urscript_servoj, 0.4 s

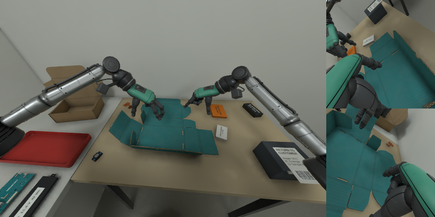R joints 70 31 -43 77 88 -79 -46, 599 -96 106, 2 12 -99, 21 97 12, 72, tips 15 -12 123, 15 105 124, 7 44 75, -10 40 66, -22 39 60. L joints 84 50 -64 98 107 -79 -46, 500 126 138, 0 1 -100, 1 100 1, 96, tips 16 13 123, 23 -101 126, 6 -107 125, -10 -40 66, -22 -39 59. Torso joints 194. Base. Head 7 29. Camera 173 11 450, 77 11 -63, 12 -99 -2
servoj([1.2225, 0.5358, -0.7483, 1.3368, 1.5355, -1.3848, -0.8062]) # right
rq_move(65) # right
set_thumb([0.015, -0.012, 0.123]) # right
set_index([0.015, 0.105, 0.124]) # right
set_middle([0.007, 0.044, 0.075]) # right
set_ring([-0.010, 0.040, 0.066]) # right
set_little([-0.022, 0.039, 0.060]) # right
servoj([1.4662, 0.8771, -1.1170, 1.7051, 1.8691, -1.3705, -0.8031]) # left
rq_move(0) # left
set_thumb([0.016, 0.013, 0.123]) # left
set_index([0.023, -0.101, 0.126]) # left
set_middle([0.006, -0.107, 0.125]) # left
set_ring([-0.010, -0.040, 0.066]) # left
set_little([-0.022, -0.039, 0.059]) # left
set_torso([0.194])
set_base([0.000, 0.000, 0.0000])
set_head([0.1217, 0.4975])

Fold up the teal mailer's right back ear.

servoj([1.2121, 0.5458, -0.7699, 1.3351, 1.5466, -1.3592, -0.8197]) # right
rq_move(90) # right
set_thumb([0.015, -0.002, 0.125]) # right
set_index([0.015, 0.099, 0.126]) # right
set_middle([0.007, 0.044, 0.074]) # right
set_ring([-0.010, 0.041, 0.066]) # right
set_little([-0.022, 0.040, 0.060]) # right
servoj([1.4529, 0.8621, -1.1280, 1.7133, 1.8501, -1.3476, -0.7903]) # left
rq_move(12) # left
set_thumb([0.015, 0.006, 0.125]) # left
set_index([0.023, -0.099, 0.126]) # left
set_middle([0.006, -0.102, 0.125]) # left
set_little([-0.021, -0.039, 0.059]) # left
set_torso([0.195])
set_base([0.000, 0.000, 0.0006])
